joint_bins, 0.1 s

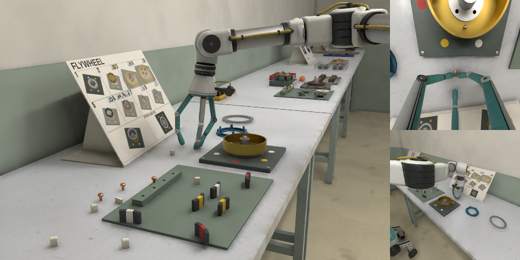R joints 101 60 -100 88 94 -76 -34, 664 -427 8, 9 9 -99, 49 86 12, 30, tips 0 -10 200, 9 7 201, -37 22 200. Torso joints 255. Base. Camera 208 598 356, 39 -88 -26, -91 -41 0

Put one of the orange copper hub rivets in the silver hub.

128 128 128 128 128 128 128 21 128 128 128 128 128 128 128 128 128 128 128 128 128
